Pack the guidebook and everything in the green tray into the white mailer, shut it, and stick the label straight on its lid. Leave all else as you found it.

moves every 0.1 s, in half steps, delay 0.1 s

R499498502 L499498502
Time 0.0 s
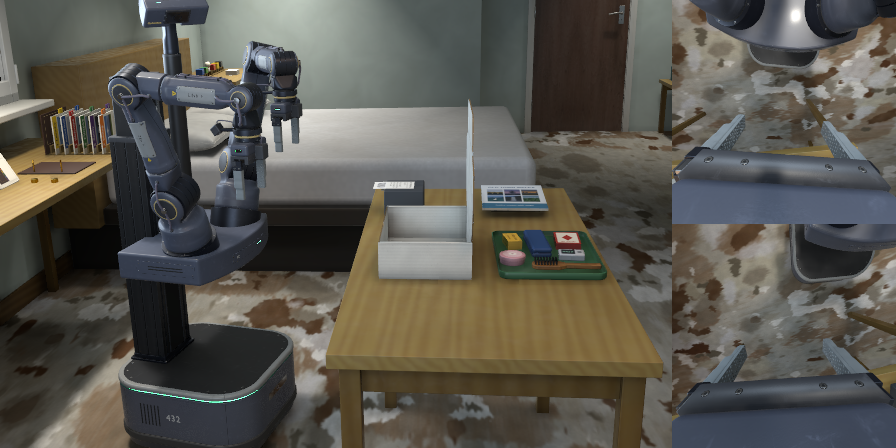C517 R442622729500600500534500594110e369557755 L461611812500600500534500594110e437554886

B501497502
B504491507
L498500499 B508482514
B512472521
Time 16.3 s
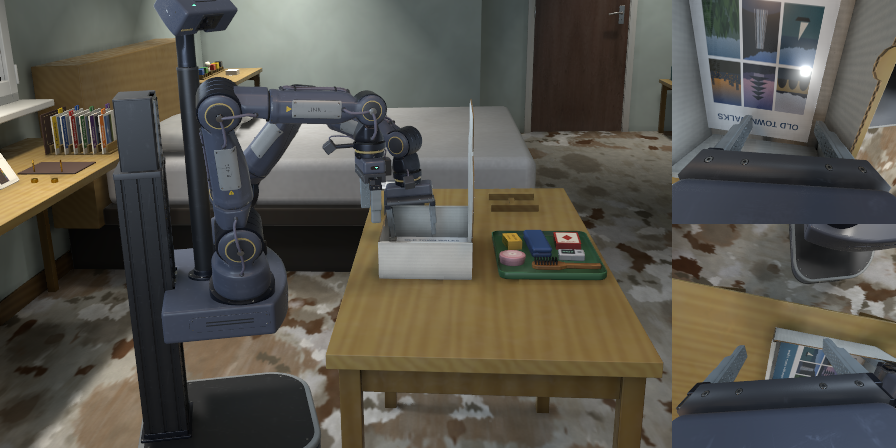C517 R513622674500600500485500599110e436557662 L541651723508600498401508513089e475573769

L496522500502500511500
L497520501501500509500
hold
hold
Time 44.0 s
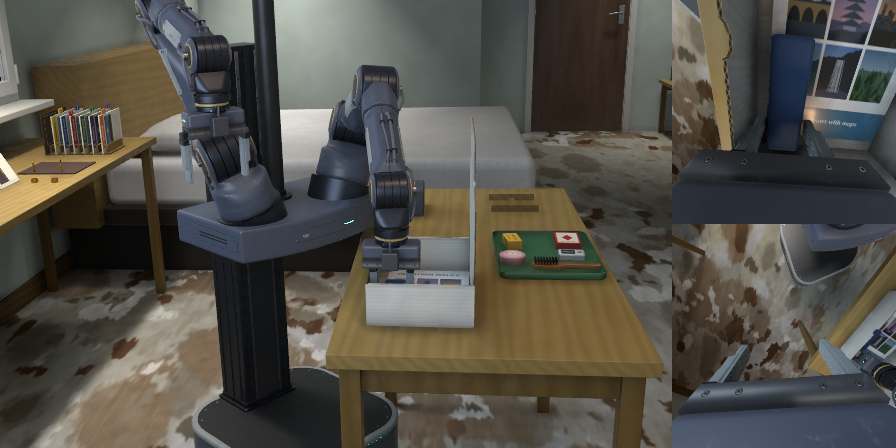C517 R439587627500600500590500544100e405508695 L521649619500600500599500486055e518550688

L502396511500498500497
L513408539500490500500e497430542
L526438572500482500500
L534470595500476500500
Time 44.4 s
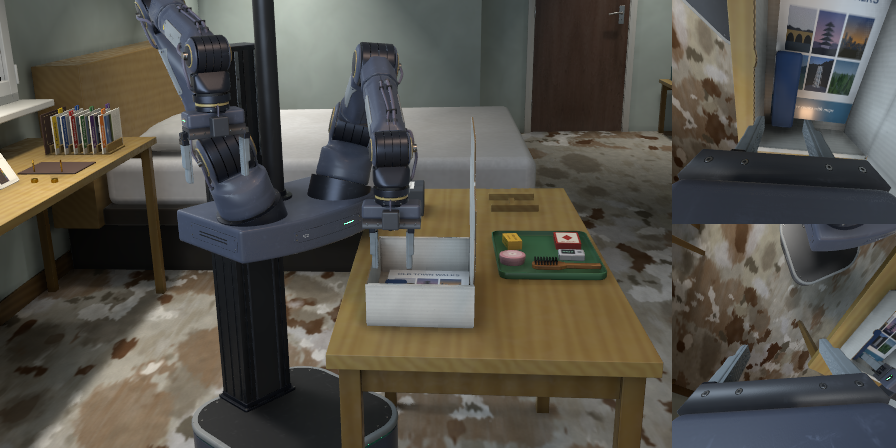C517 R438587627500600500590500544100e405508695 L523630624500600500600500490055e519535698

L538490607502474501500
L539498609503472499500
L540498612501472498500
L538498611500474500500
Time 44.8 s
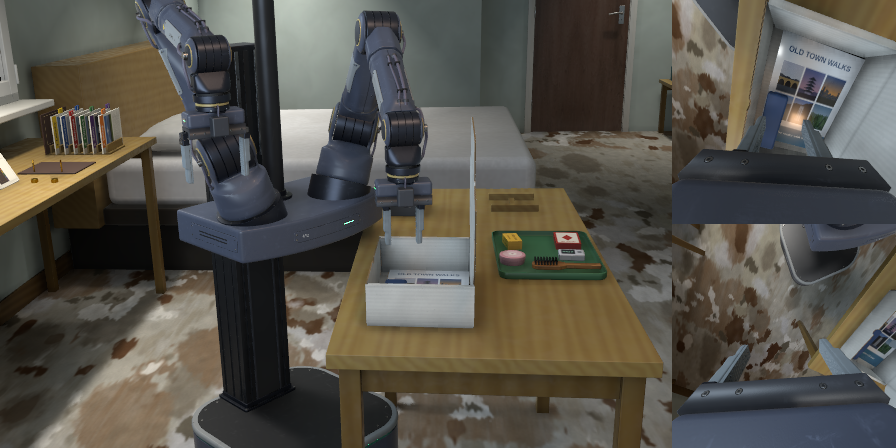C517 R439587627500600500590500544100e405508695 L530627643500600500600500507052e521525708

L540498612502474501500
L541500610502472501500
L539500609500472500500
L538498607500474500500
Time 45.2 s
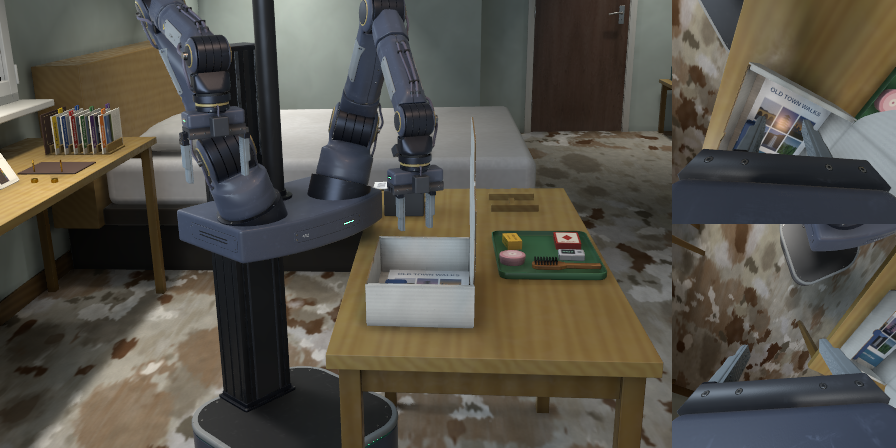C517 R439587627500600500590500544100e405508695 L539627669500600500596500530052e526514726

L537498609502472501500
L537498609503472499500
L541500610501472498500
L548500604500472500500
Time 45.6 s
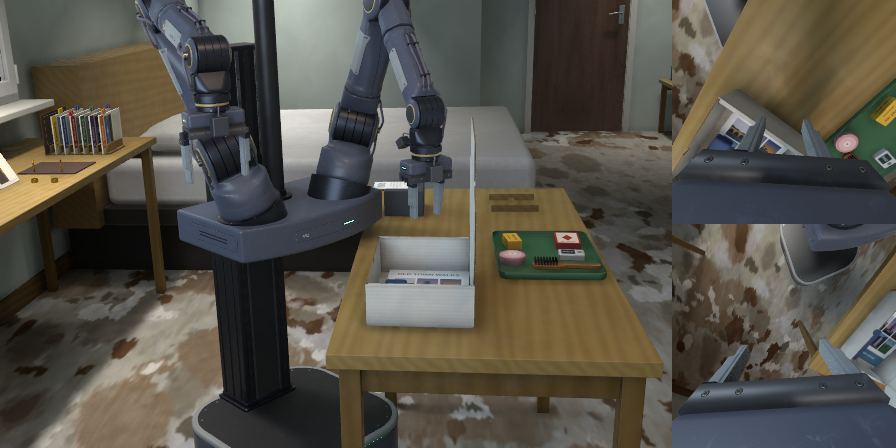C517 R439587627500600500590500544100e405508695 L547627692500600500588500548052e528509741

L559504596500470500500
L577508573500468500500
L593514547502468501500
L606516520503468499500e537522465
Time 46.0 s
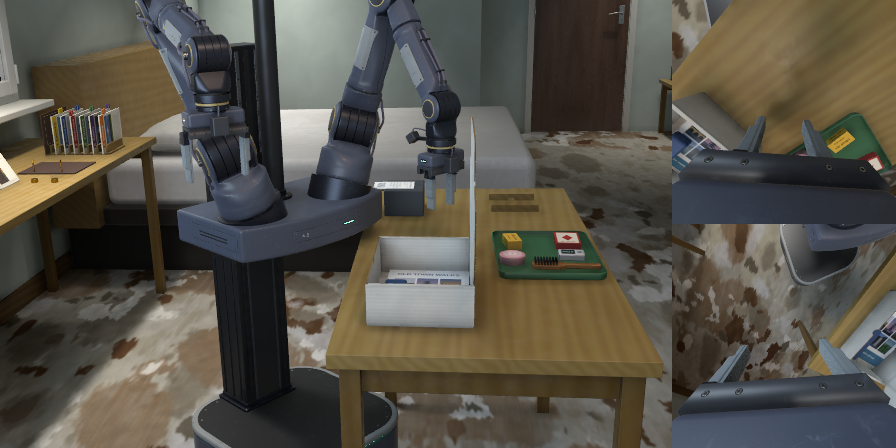C517 R439587627500600500590500544100e405508695 L561629710499600499574501567052e534509749

L611520500501470498500e544530448
L611520485501472498500
L609518478500472500500
L602516464500472500500
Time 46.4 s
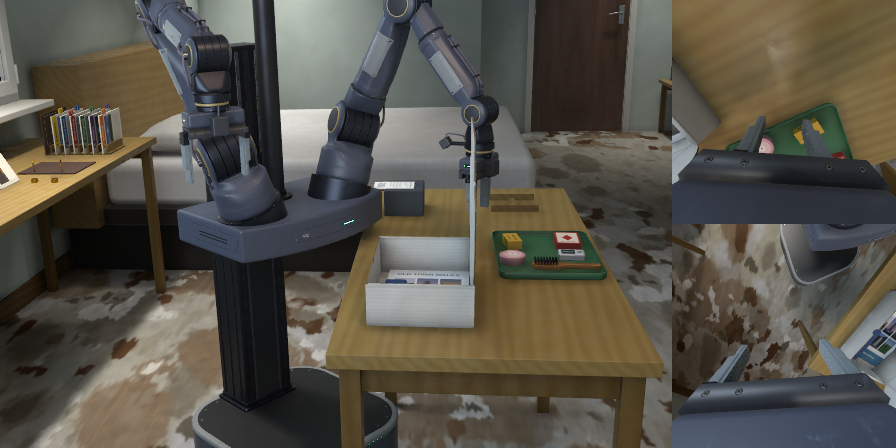C517 R439587627500600500590500544100e405508695 L582632710500600500560500580052e542514740

L597514449499470497500
L581510428499470497500
L565506414498470499500
L551502402500472500500
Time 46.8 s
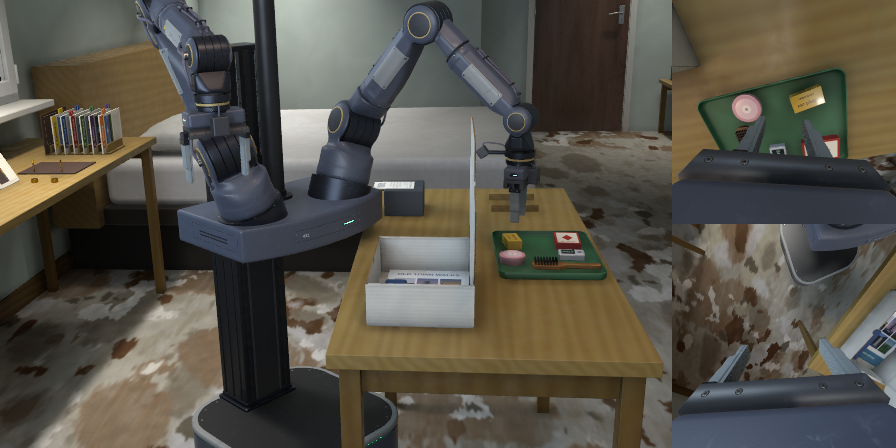C517 R439587627500600500590500544100e405508695 L604636697500600500539500592052e553528725

L541500400501474498500
L530498411499478497500
L522498431498482499500
L513498462498490499500
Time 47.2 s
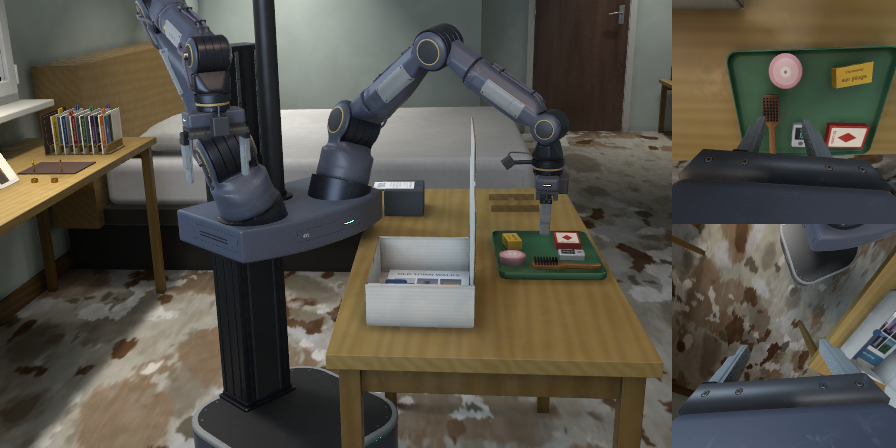C517 R439587627500600500590500544100e405508695 L612636677500600501521499598052e556540713

L504498489
hold
hold
L499530502
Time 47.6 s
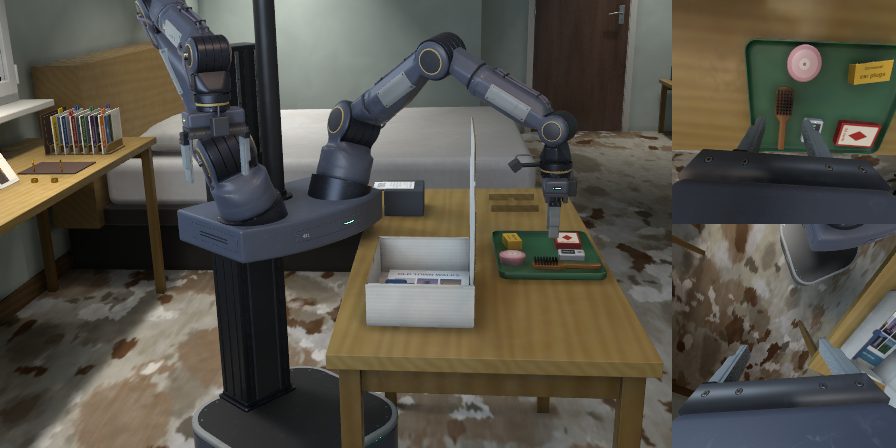C517 R439587627500600500590500544100e405508695 L614636674500600500518500598052e556541713

L500558500500498500500
L499568502
L501560503498498499500
L499550502
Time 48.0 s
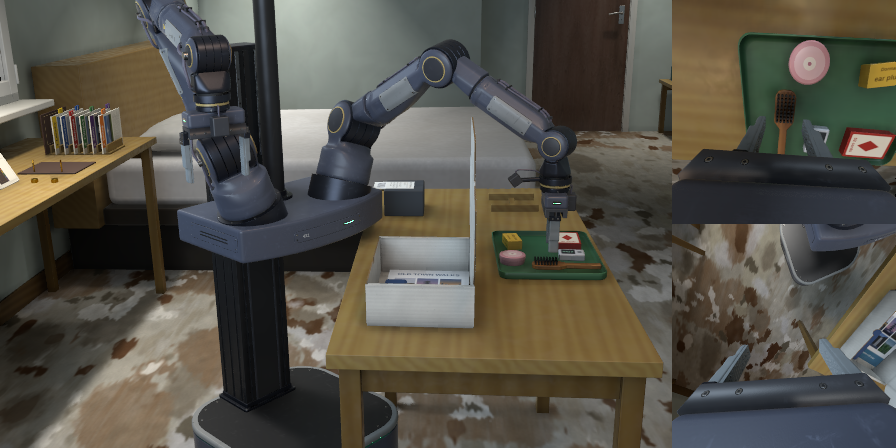C517 R439587627500600500590500544100e405508695 L614648673500600500517500599052e559547710

L499538502500500500497
L499524502
L499510502
L499502502499500497497
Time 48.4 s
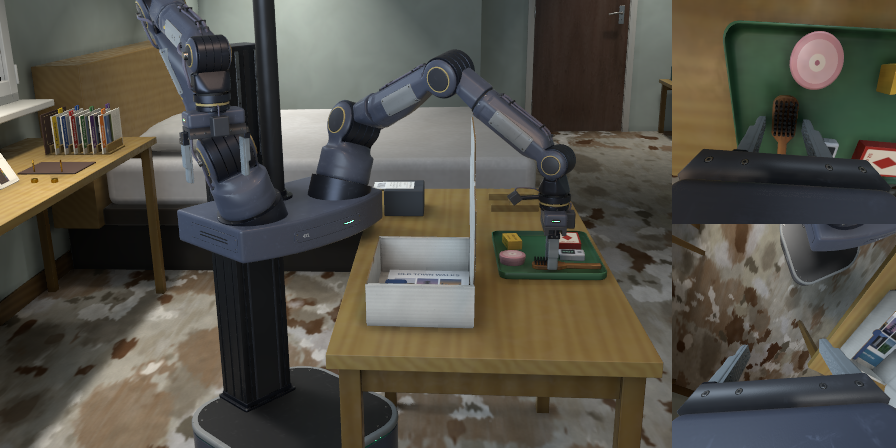C517 R439587627500600500590500544100e405508695 L614655674500600500517500599049e561551709

hold
L500496500500500500497
hold
L499498502500500500497
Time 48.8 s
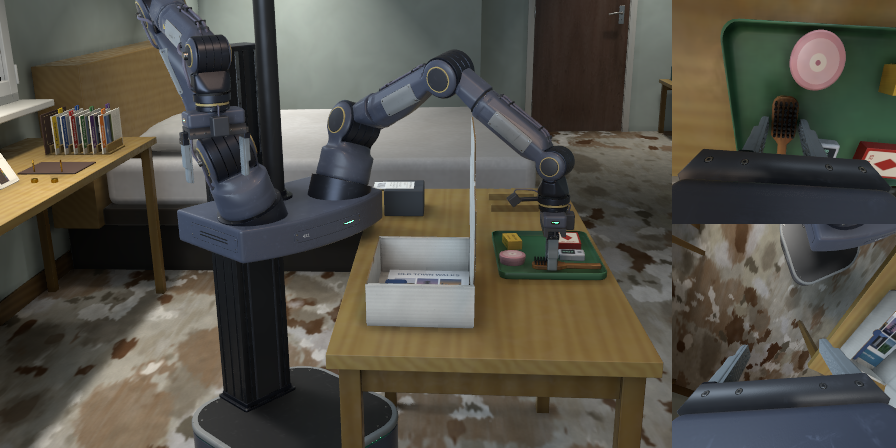C517 R439587627500600500590500544100e405508695 L614655673500600500517500599042e560551709

hold
L499500502500500500497
hold
L499498502500500500497
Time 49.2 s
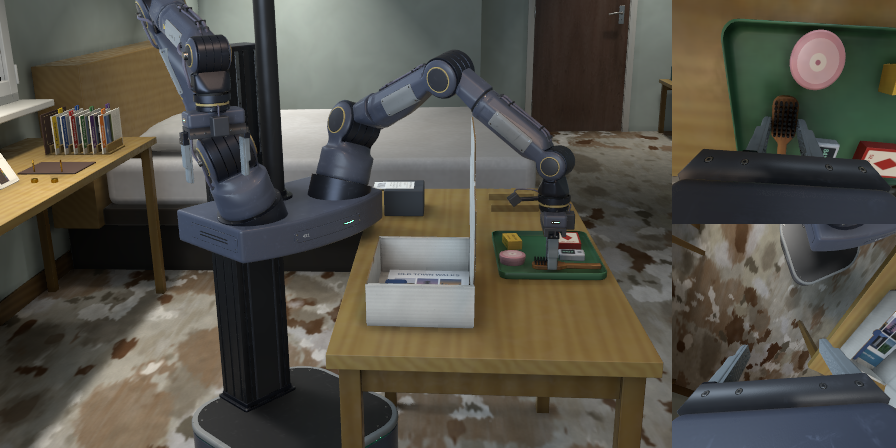C517 R439587627500600500590500544100e405508695 L614655674500600500517500599036e560551709

hold
L499492502500500500497
L499466502
L500432500
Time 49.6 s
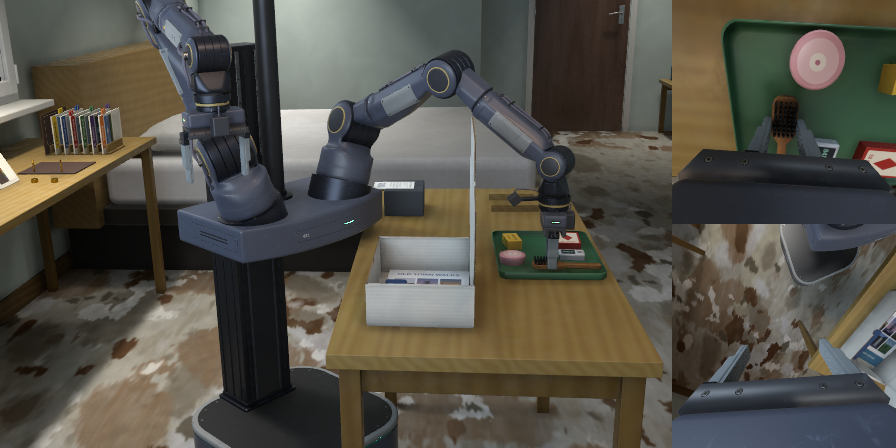C517 R439587627500600500590500544100e405508695 L614655674500600500517500599034e560551709

L499404502
L496392509500502500500e474444522
L490406537500510500500e472436534
L482424568500518500500
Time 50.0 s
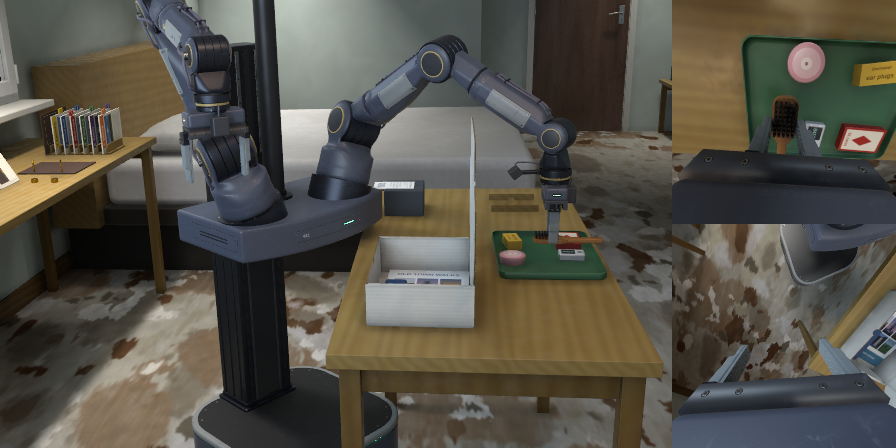C517 R439587627500600500590500544100e405508695 L614637674500600500518500598033e556541713

L475460593500524500500
L470484604500528500500
L466498609500532500500
L463500608502532501500
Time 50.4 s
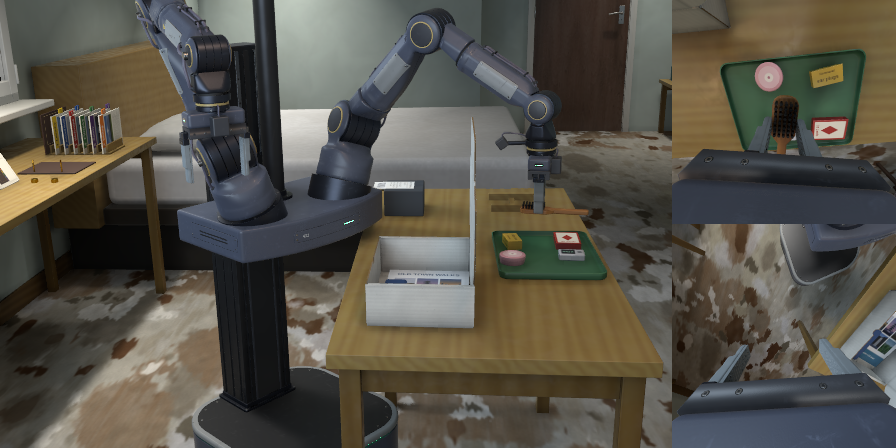C517 R439587627500600500590500544100e405508695 L609627691501600500533500594033e552526726

L445500597502534501500
L429498584500534500500
L409498563500534500500
L397498544502534501500
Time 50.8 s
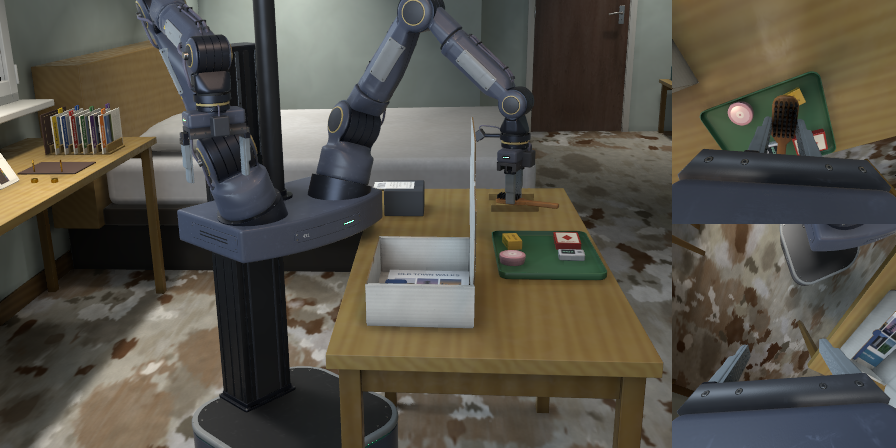C517 R439587627500600500590500544100e405508695 L595627714501600499558500581033e545514746

L392498529502532501500
L387498521501530503500
L387498516499530502500
L388500512500532500500
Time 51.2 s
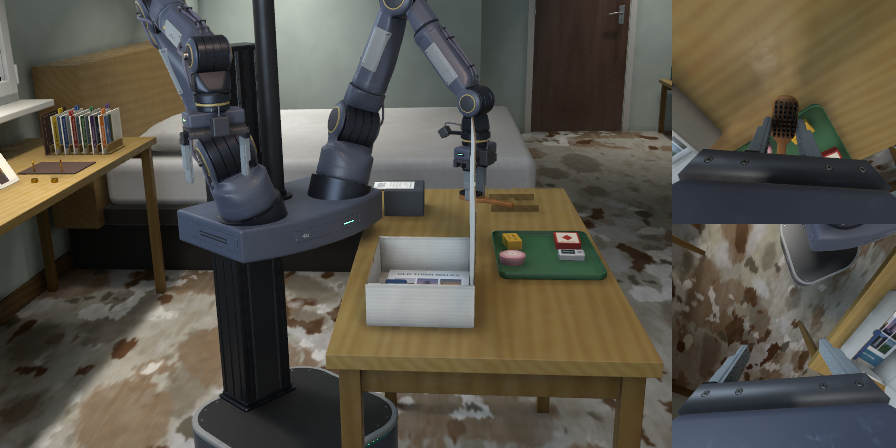C517 R439587627500600500590500544100e405508695 L575627719500600500574500567033e538509754

L391500499500534500500
L400498476502536501500
L421498444502536501500
L441500415499536502500
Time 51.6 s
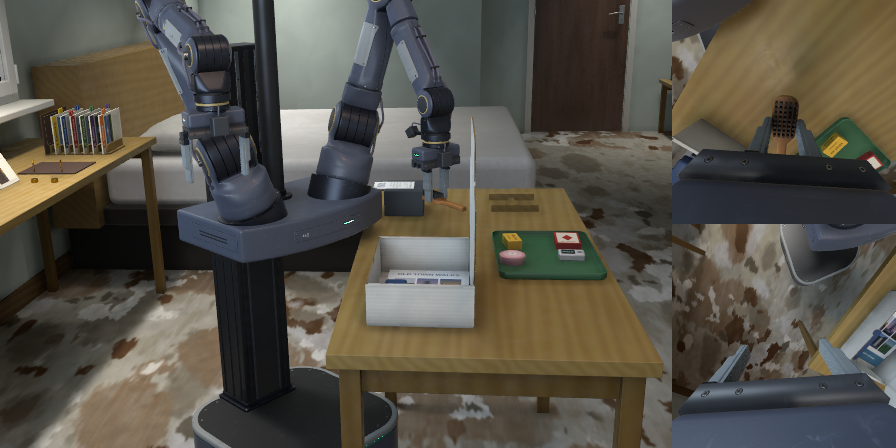C517 R439587627500600500590500544100e405508695 L550627717501600500590499543033e530506758

L464500398499534502500e491508419
L476498390499532502500
L482498386499532502500
L485498389499530502500
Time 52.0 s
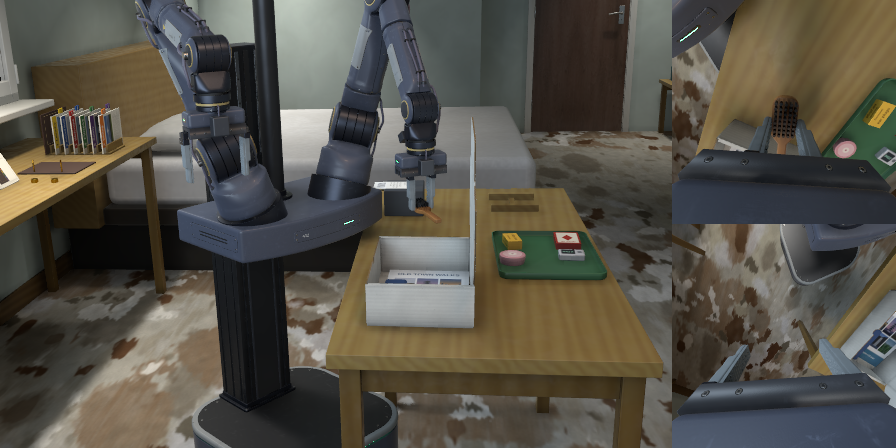C517 R439587627500600500590500544100e405508695 L543627695500600500598500520033e529509741

L485500389498530499500
L485500389498530499500
L484508391498530499500
L485520400499526502500
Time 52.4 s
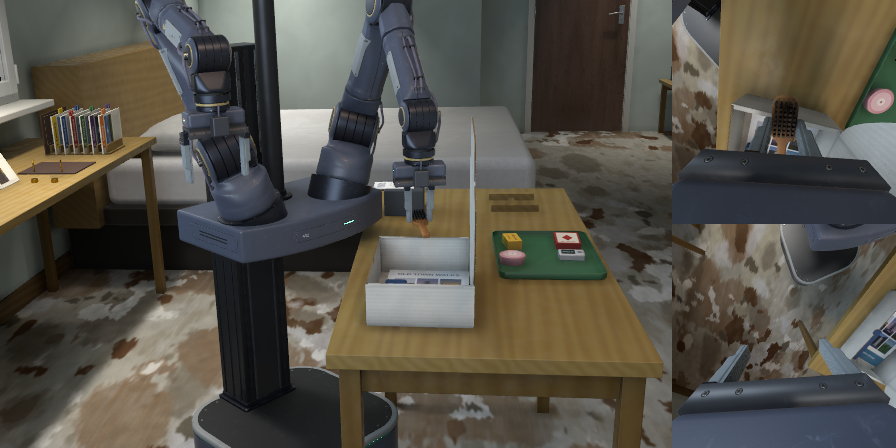C517 R439587627500600500590500544100e405508695 L540627671500600500600500497033e529516724

L488552436499518502500
L494580470498510499500
L500590494
L502582501
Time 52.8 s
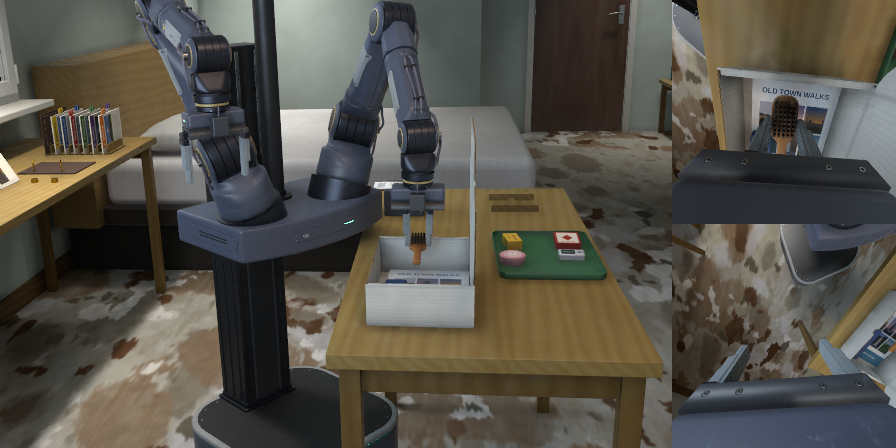C517 R439587627500600500590500544100e405508695 L538640658500600501599500486033e530526710

L500566504
L499544502
L501522503
L501506503
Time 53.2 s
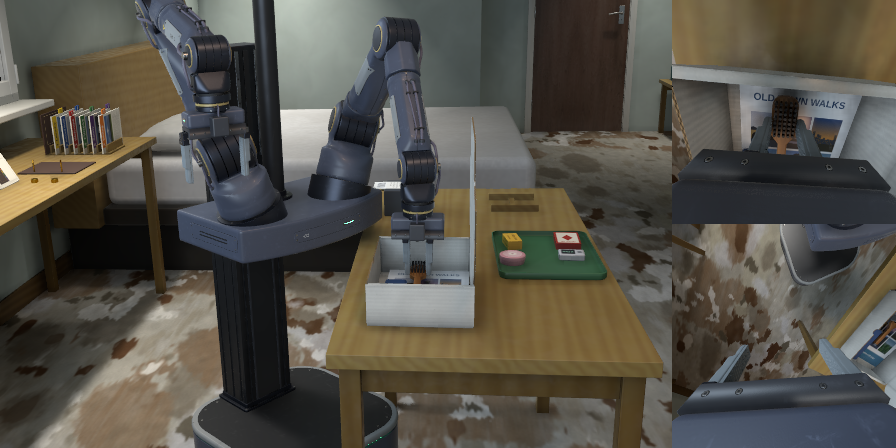C517 R439587627500600500590500544100e405508695 L538652658500600500599500486033e531531705

hold
hold
L499498502500500500509
hold
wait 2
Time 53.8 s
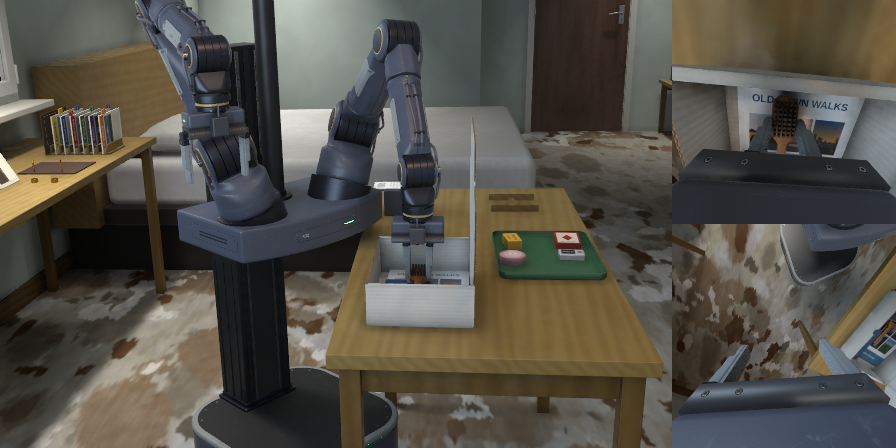C517 R438587627500600500590500544100e405508695 L538653658500600500599500486039e531532705

hold
hold
L501482503
L501450503
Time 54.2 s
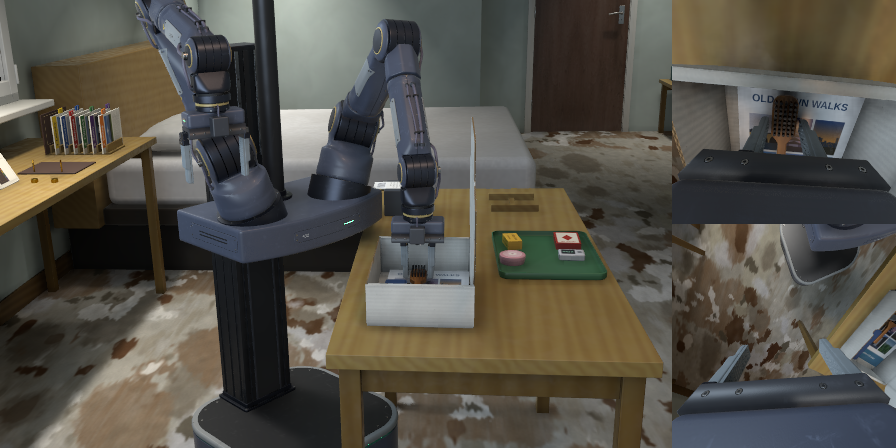C517 R439587627500600500590500544100e405508695 L538652658500600500599500486042e531531705

L500420504
L500400506
L507402522500500500525e491448563
L515422551e499450570
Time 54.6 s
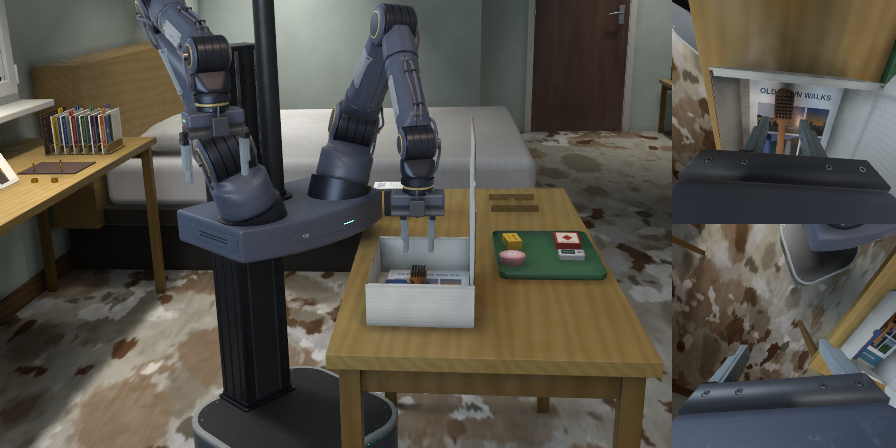C517 R438587627500600500590500544100e405508695 L538635659500600500599500486042e530523713

L523452580e509458576
L530478600e515464577
L532496607500502500500e516472575
L531500608e516476575
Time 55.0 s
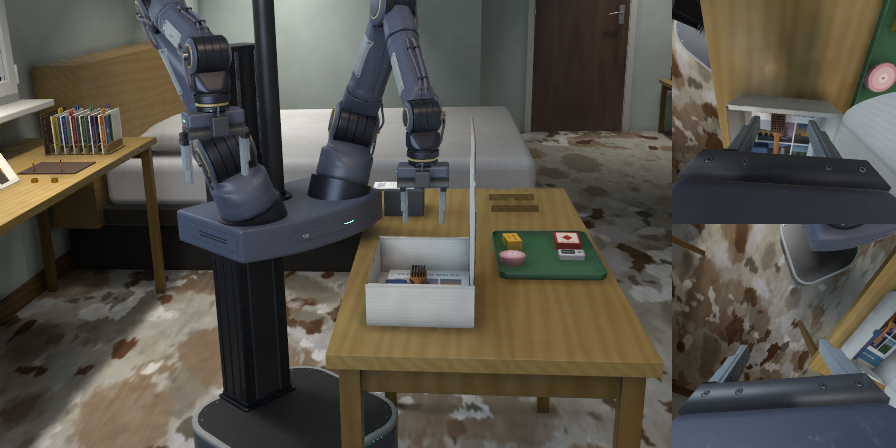C517 R439587627500600500590500544100e405508695 L544627679500600499599500485067e532513733

L532500607e514480574
L532498605e512482573
L540500601502502501500e513488572
L553502596e514494563
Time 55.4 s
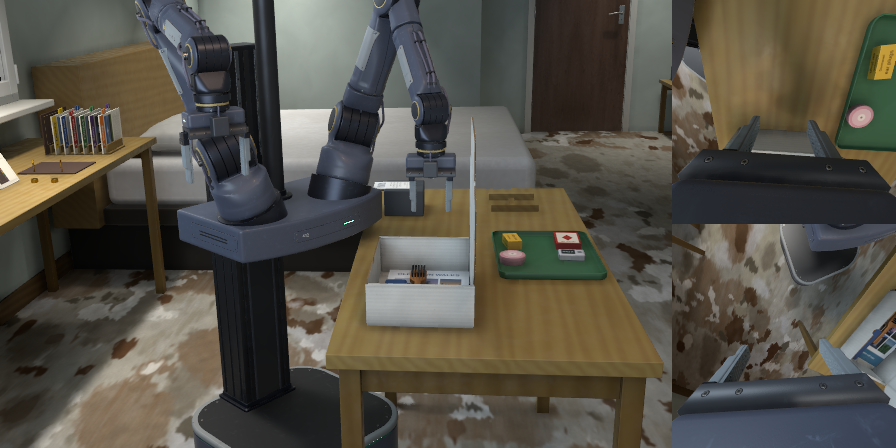C517 R439587627500600500590500544100e405508695 L551627701500600499599500484067e535509749

L572506579
L589508554
L604510531
L606510513500502500500
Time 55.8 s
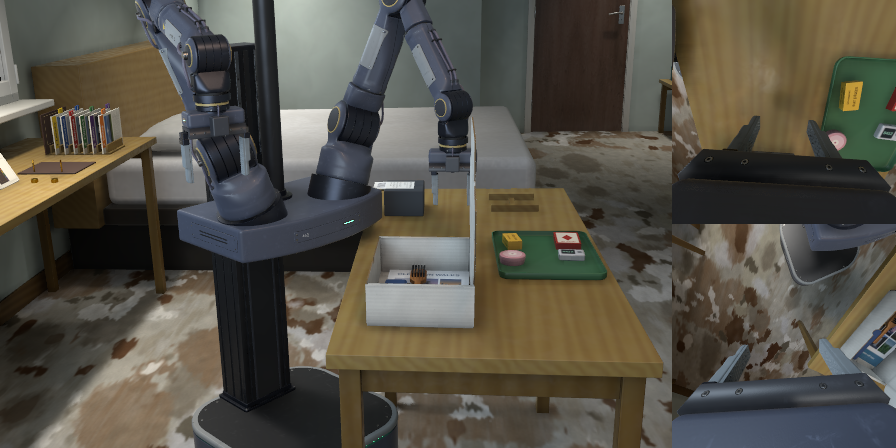C517 R439587627500600500590500544100e405508695 L566629713500600500599500484067e539509755

L606512502
L608512499
L608510499
L606510498501502498500
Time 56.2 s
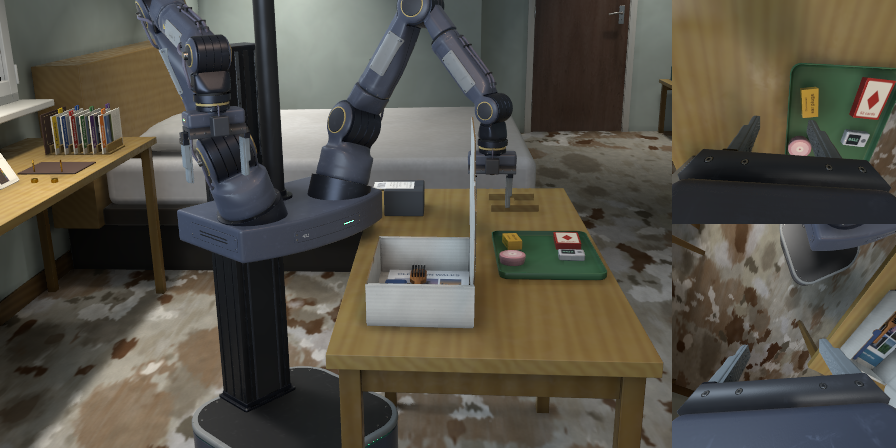C517 R439587627500600500590500544100e405508695 L592632713499600500599501483067e552517750

L610512499
L606512498
L607510501
L607510501
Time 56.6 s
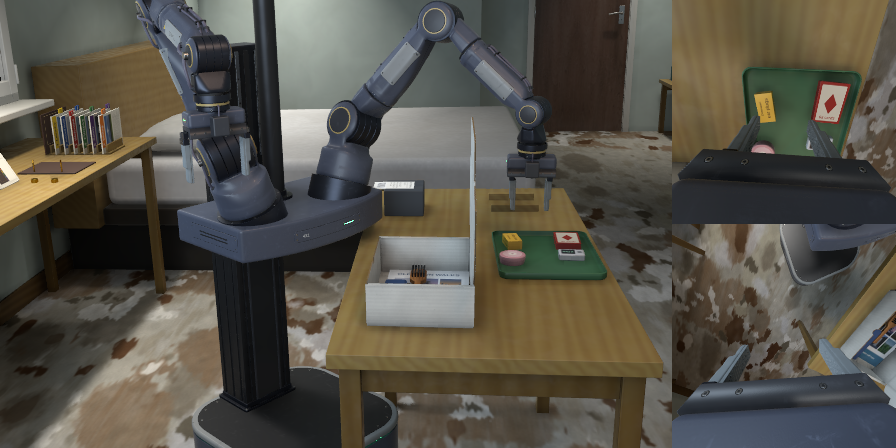C517 R439587627500600500590500544100e405508695 L616634713499600500598501482067e563527745

L597510499498502499500
L580508499
L554504499
L523500500
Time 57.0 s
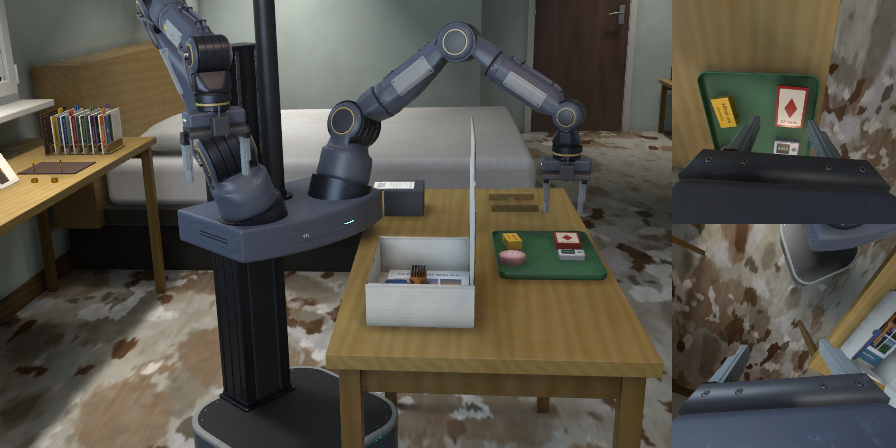C517 R439587627500600500590500544100e405508695 L633636713499600500598501481067e573538743

hold
hold
hold
L499528502501500498504
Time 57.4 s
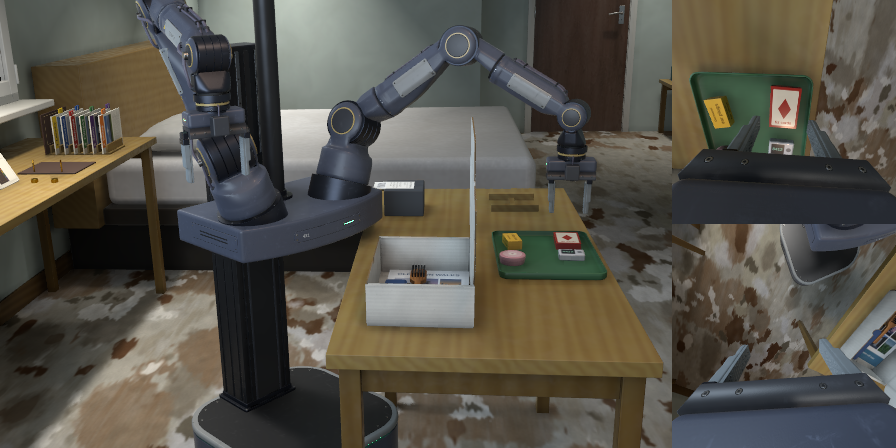C517 R439587627500600500590500544100e405508695 L633636713499600500598501481067e573538743

L499558502
L497572503
L497564501
L497550501
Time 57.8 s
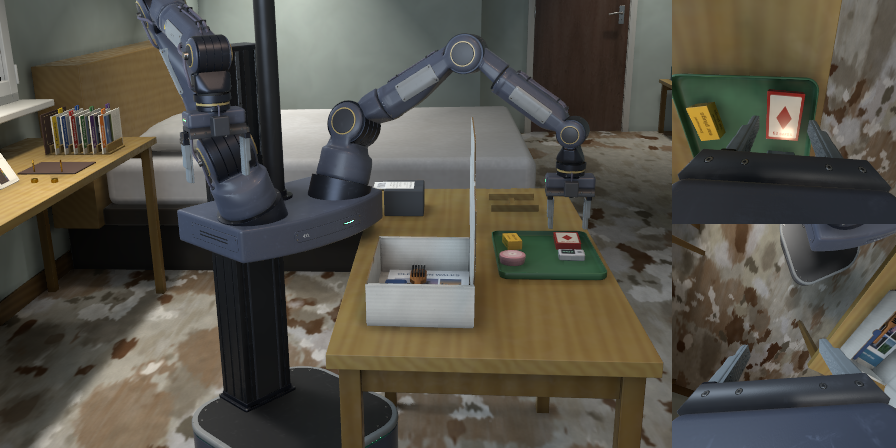C517 R439587627500600500590500544100e405508695 L633650713500600500598500481071e576545741

L499538502500500500497
L500522500
L498510499
hold
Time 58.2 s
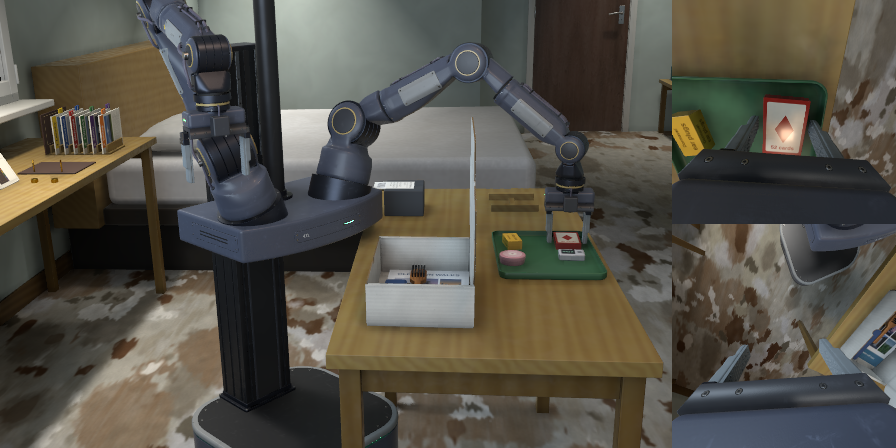C517 R439587627500600500590500544100e405508695 L634655713500600500598500481068e578548740

L497498501500500500497
hold
L499498502500500500497
hold
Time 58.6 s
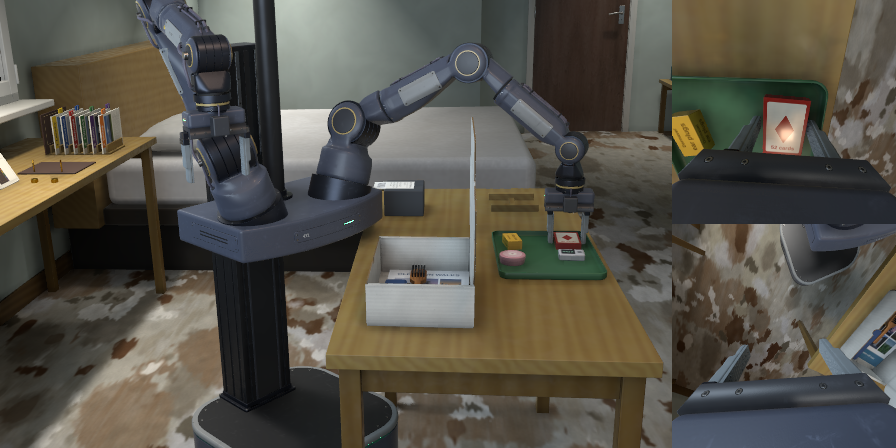C517 R439587627500600500590500544100e405508695 L633655713500600500598500481062e578548740

L499498502498500499497
L498498499
L498498499500500500497
hold
